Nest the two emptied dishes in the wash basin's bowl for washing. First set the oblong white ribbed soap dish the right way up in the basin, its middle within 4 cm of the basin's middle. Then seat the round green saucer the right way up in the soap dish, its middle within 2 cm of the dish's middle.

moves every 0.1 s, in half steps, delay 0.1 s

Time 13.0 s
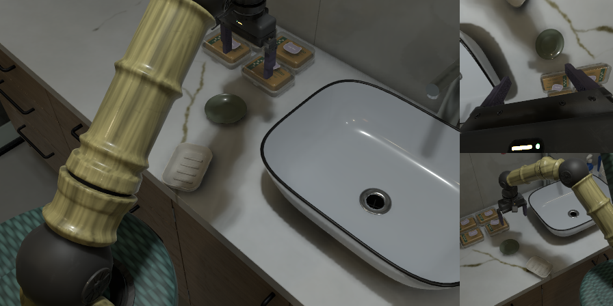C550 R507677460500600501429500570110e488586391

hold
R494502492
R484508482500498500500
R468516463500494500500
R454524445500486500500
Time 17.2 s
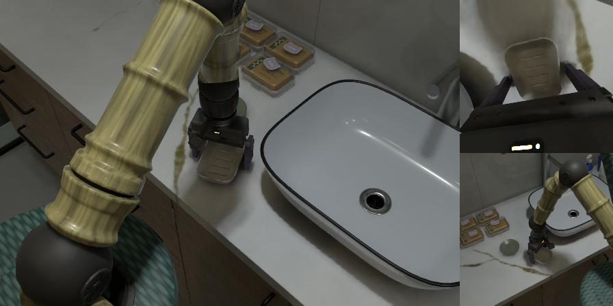C550 R493718425500600500405500531110e492589391

hold
hold
R500500500500500500460
R500500500500500500460
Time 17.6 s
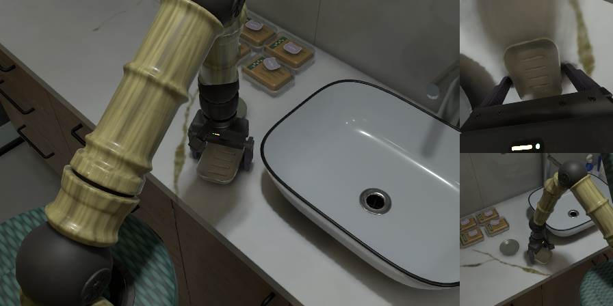C550 R493719425500600500405500531105e492590392

R500498500500500500460
R500498500500500500490
R500498500500500500490
R500498500500500500490
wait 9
R498480500
R496460501
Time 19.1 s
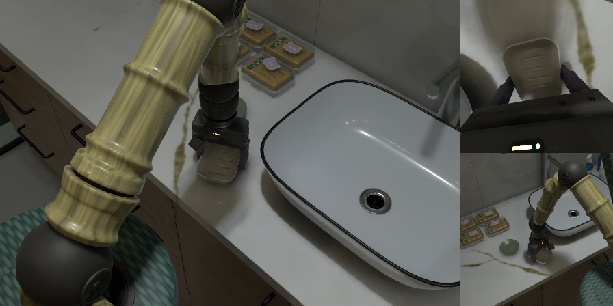C550 R493719425500600500405500531089e492590392

R493436502
R491416504500502502500
R491398504500506502500
R498392501500508500500
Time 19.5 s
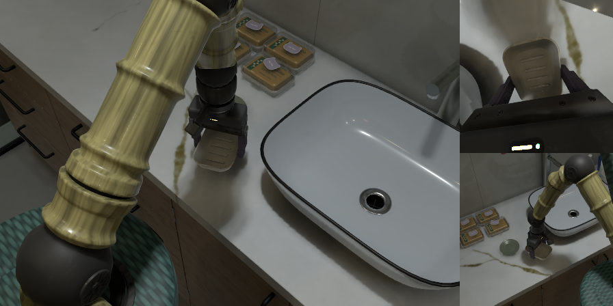C550 R492706426500600500405500531089e490581385

R515396498500510500500
R535408490500514500500
R565430479500516500500
R586450470500514500500
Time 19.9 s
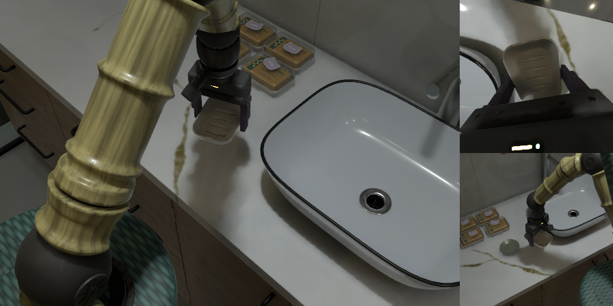C550 R496682425500600500408500540089e488567369

R598470465500514500500
R604484464500516500500
R604498462500516500500
R602508462500514500500
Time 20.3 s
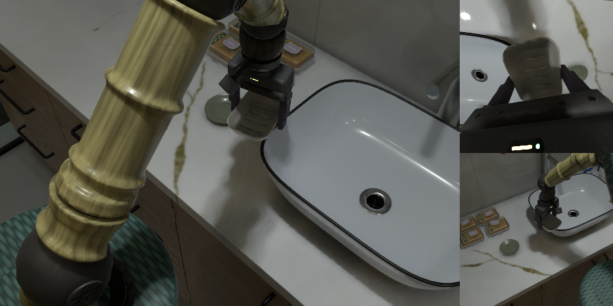C550 R518677417500600500413500550089e496568362

R602516462500514500500
R602520462500516498500
R601526461500516498500
R598532463500514500500
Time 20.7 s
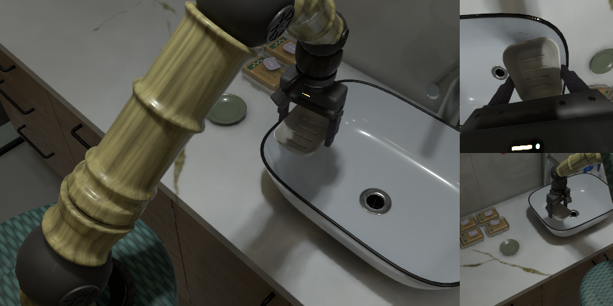C550 R537680410500600500419500558089e504573359

R596538462500514500500e558550484
R594546464500516500500e557554486
R587554464500514498500e554560491
R582560469500510498500e551564494
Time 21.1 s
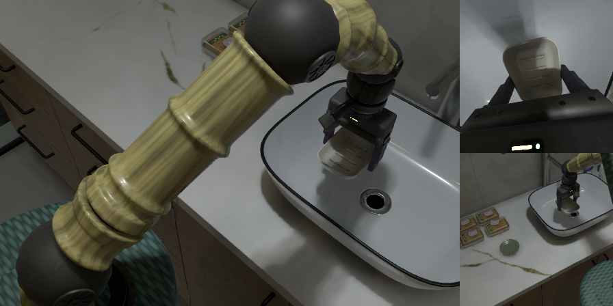C550 R561690401499600500427499568089e519586355

R569568472e549568496
R555570479500502500500
R532562487
R512548495
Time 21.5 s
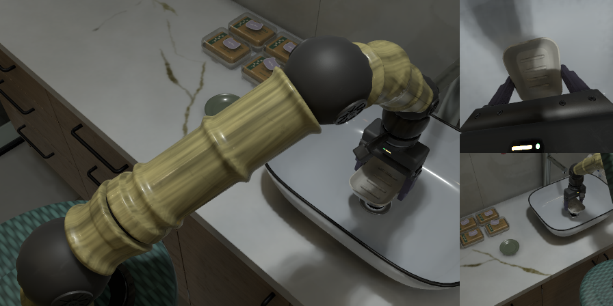C550 R575705396499600500429499571089e528600355

R500528498
R500514500
hold
hold
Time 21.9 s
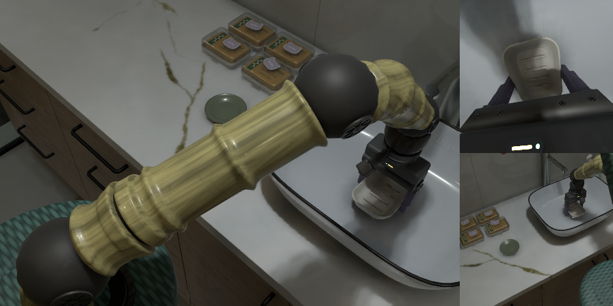C550 R575711396500600500429500571089e529603356

hold
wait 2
R498500500
R498506500
R500510500
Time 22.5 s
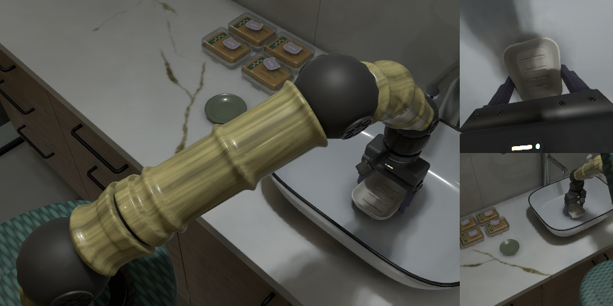C550 R575711396500600500429500571089e529603356

R500510500
R500508500
R498508500
R500510500
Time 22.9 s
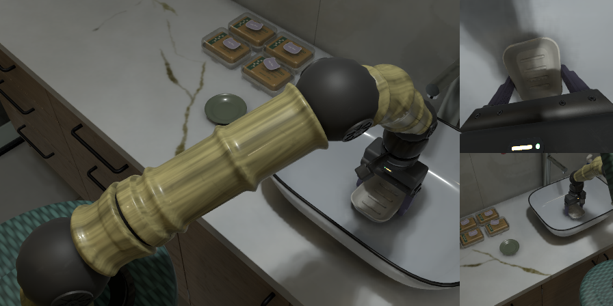C550 R575713396500600500429500571089e530605356

R500498500
hold
hold
hold
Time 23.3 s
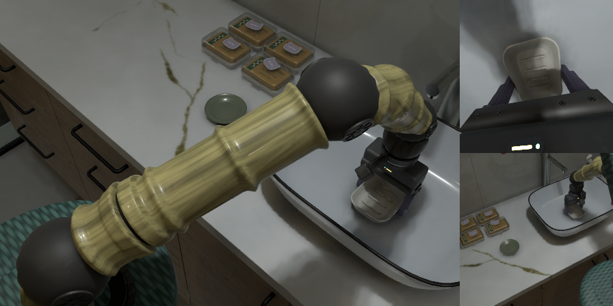C550 R575713396500600500429500571089e530605356

hold
hold
R498500500500500500521
hold
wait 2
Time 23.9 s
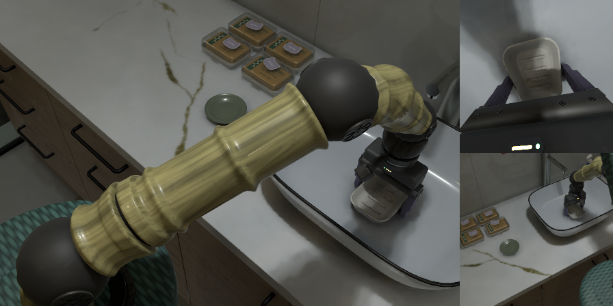C550 R575713396500600500429500571110e530605356

hold
R500498500
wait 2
R500496500
R500484500
R500468500
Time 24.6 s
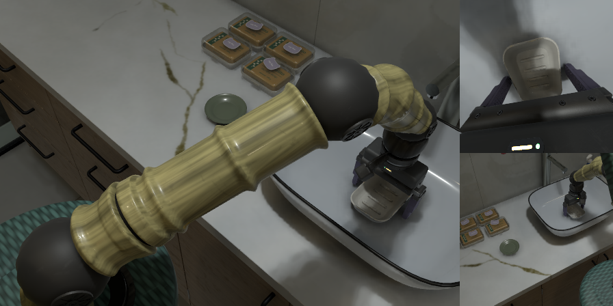C550 R575712396500600500429500571110e530604356

R492444506
R480428514
R462422529
R444426542
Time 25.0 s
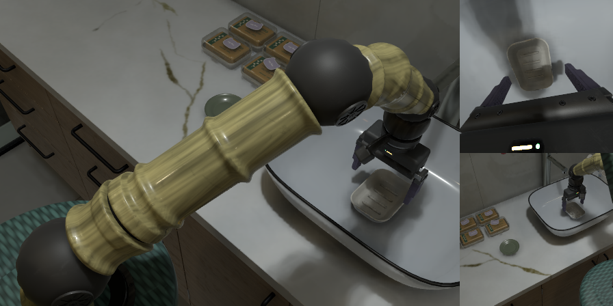C550 R571698399500600500429500570110e524594356

R434434549
R427442552
R420450554500500500500
R422456557
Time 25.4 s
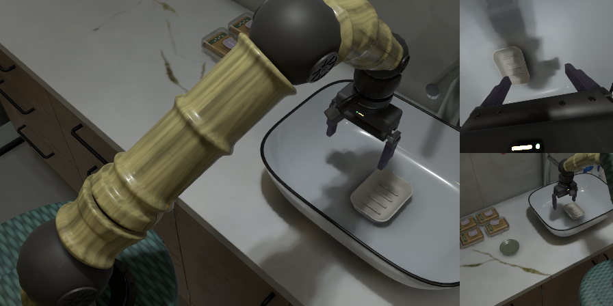C550 R555686411500600500429500570110e513583361

R425464559
R425470559
R421478560
R416484561e463490532
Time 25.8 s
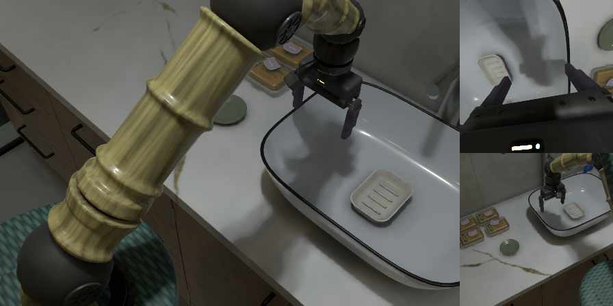C550 R539679423500600500430500571110e504578368

R415492565500500500500e464496536
R413502567e463500542
R413510567e463508546
R416520563e467514549
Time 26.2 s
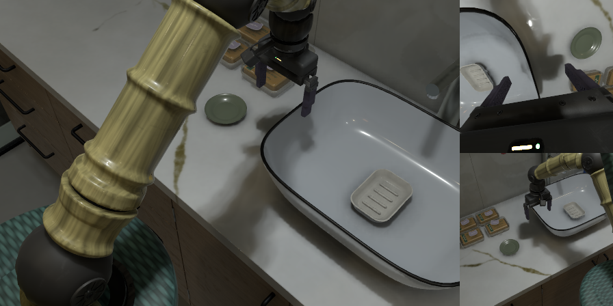C550 R522679435500600500430500571110e498577374

R421530560e468522552
R423538559e470528554
R426550557e472536555
R430558555e471542557
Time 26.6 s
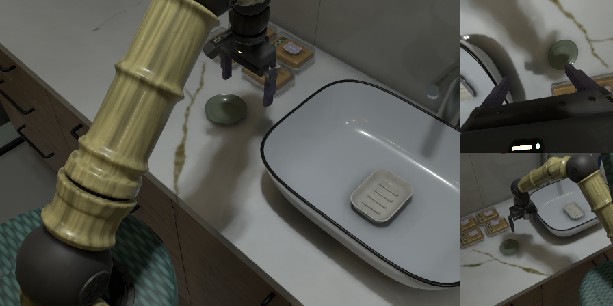C550 R505686449500600500430500571110e490582385

R438568548e474548555
R444572543e476552554
R455572532e480552547
R467566523e487548536
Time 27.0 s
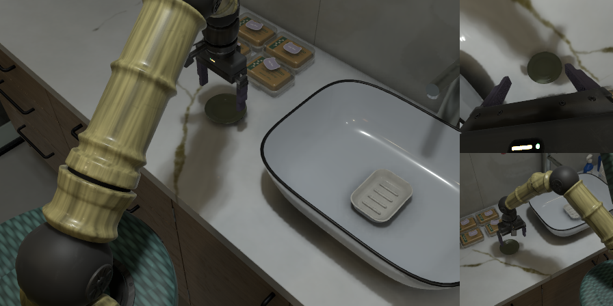C550 R492701459499600500429500571110e484592397

R483552512e494536525
R493536504e500524515
R498520500
R500512498
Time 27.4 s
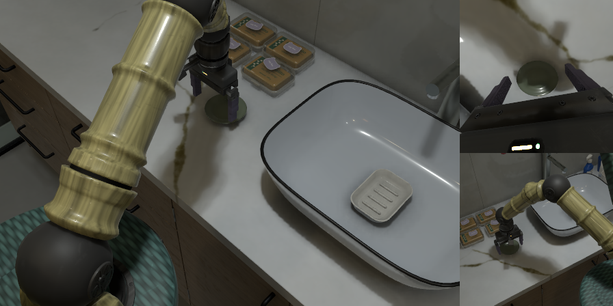C550 R489711461500600500430500571110e483600403

hold
hold
hold
R503508497
R505518495
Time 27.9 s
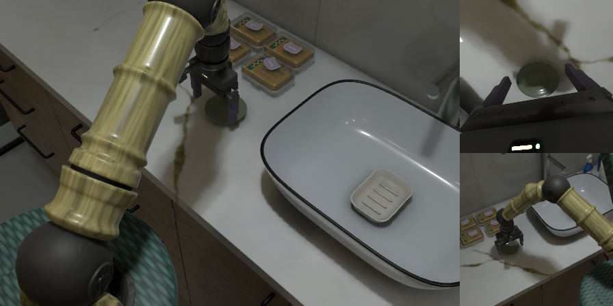C550 R489712461500600500430499571110e483601403

R505526497
R506528501
R508522508
R515514514
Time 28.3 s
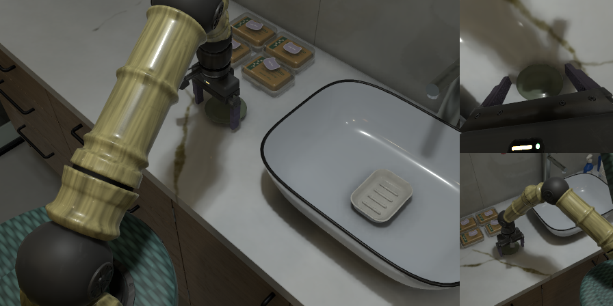C550 R490718461499600500429499571110e484605405

R520508518
R522502520
R516498517
R510500511
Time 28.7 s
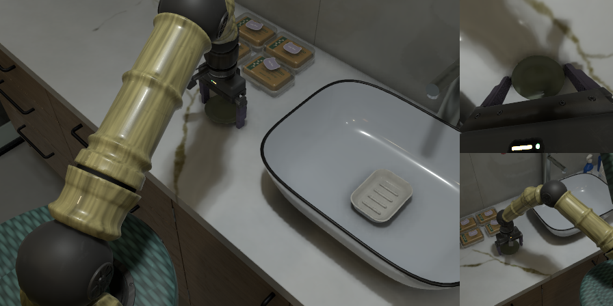C550 R494719464499600500430499571110e486609406

R505500505
hold
hold
R498498500500500500460
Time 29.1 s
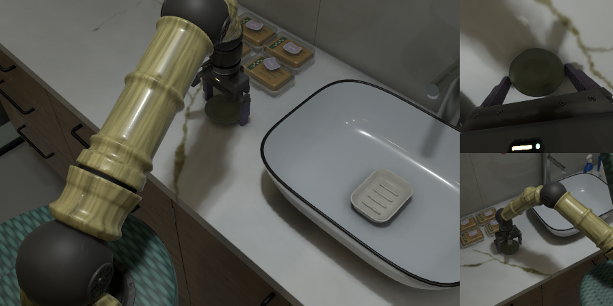C550 R495719466499600500430499571110e486611406

R498498500498500500460
R500500500500500500460
R500500500500500498490
R500500500500500500490
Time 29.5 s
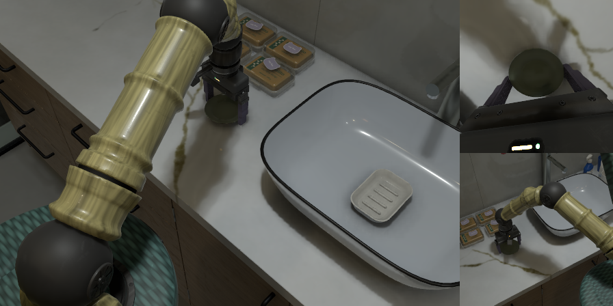C550 R495719466500600500430499571102e486610406

R500500500500500500490
hold
hold
hold
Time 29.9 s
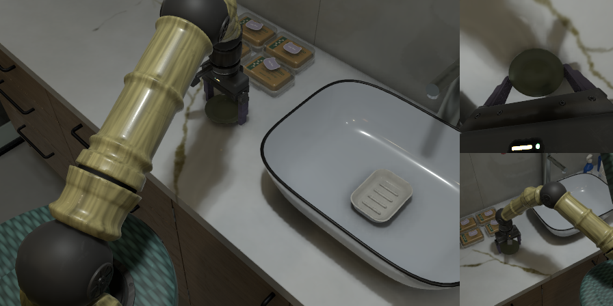C550 R495719466500600500430500571102e486610406

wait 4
R500502500
hold
hold
R500484500
R500464498
R508436494
R516416485
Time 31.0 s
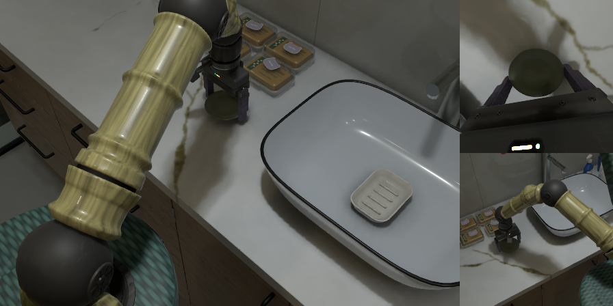C550 R496712465500600500430500571102e486605404

R529404476
R542406465
R553412456
R561422447
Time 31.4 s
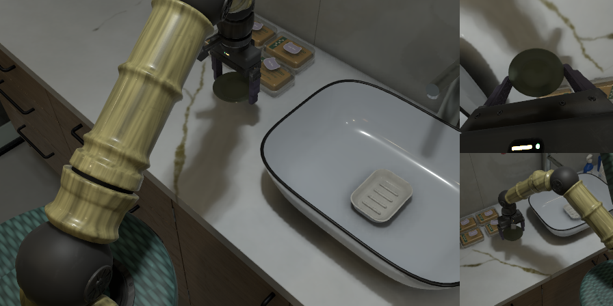C550 R502695460500600500430500571102e488595397

R567434441e534454440
R572446436
R579460431
R580472427
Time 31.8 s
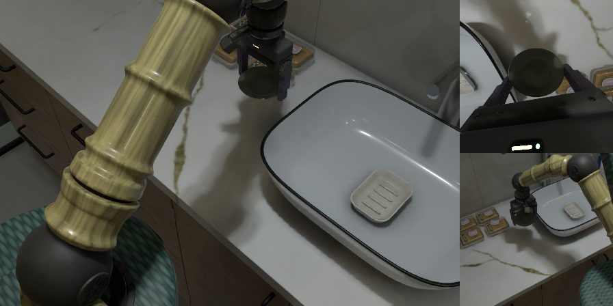C550 R517681447500600500430500571102e494584385

R582484428500498500500
R583494426
R585504427
R583512426
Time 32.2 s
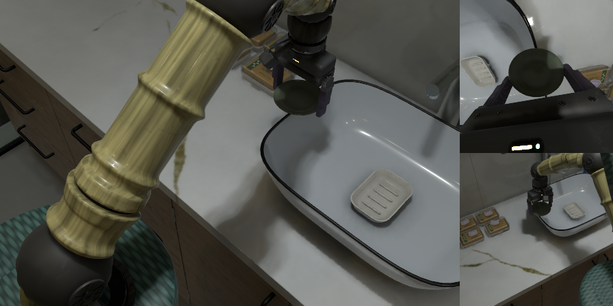C550 R538679429500600500429500570102e504580371

R581520426
R580526427
R580532429
R577538431e551532461
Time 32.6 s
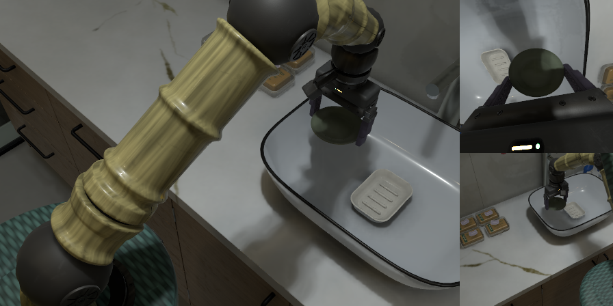C550 R553684415500600500429500570102e511582365

R575544432
R572552434
R564558442
R552562451
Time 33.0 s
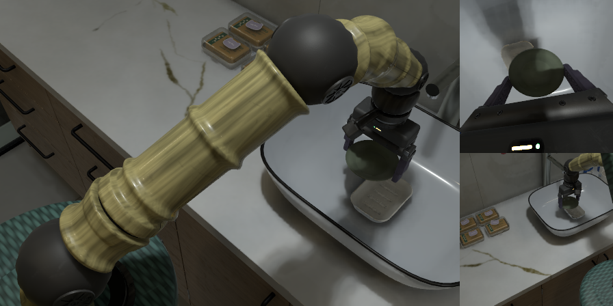C550 R569694401500600500429500570102e521590357

R530558471
R514548487
R503530497
R500514500
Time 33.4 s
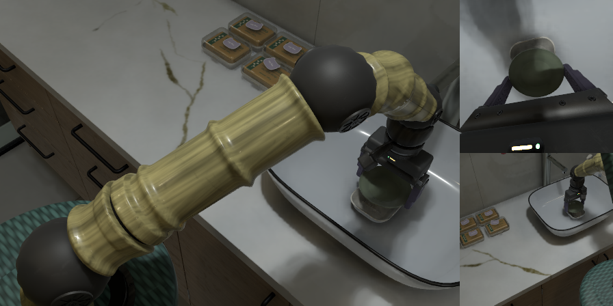C550 R575706396500600500429500570102e528599355

hold
hold
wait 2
R500500500
R500504500
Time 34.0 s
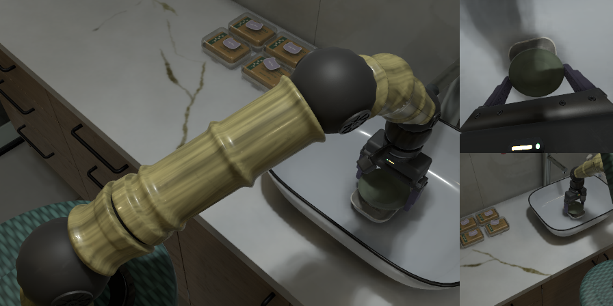C550 R575707396500600500429500570102e528600355

R500508500
R500510500
R498510500
R498510500
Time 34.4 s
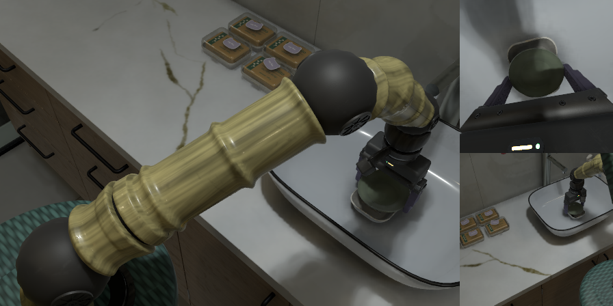C550 R575709396500600500429500570102e529602356

R500510500
R500498500
hold
hold
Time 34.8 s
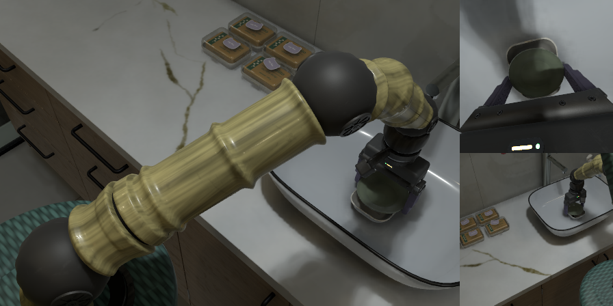C550 R575710396500600500429500570102e529602356

hold
hold
hold
R500500500500500500510
hold
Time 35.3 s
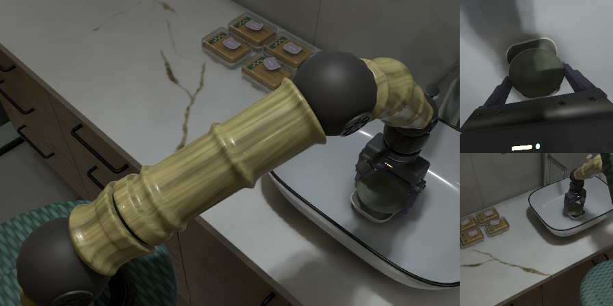C550 R575710396500600500429500570103e529602356

hold
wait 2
R500490498
R500478498
R498458500
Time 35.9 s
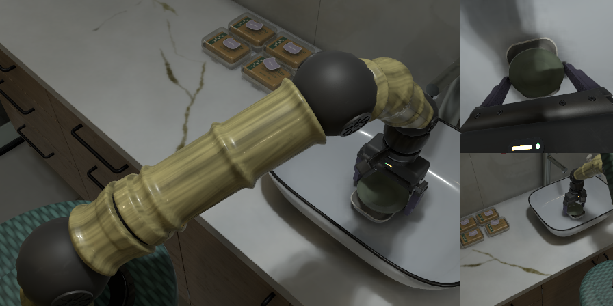C550 R575709396500600500429500570110e528601356

R498440500
R493422494
R487408486
R482408481
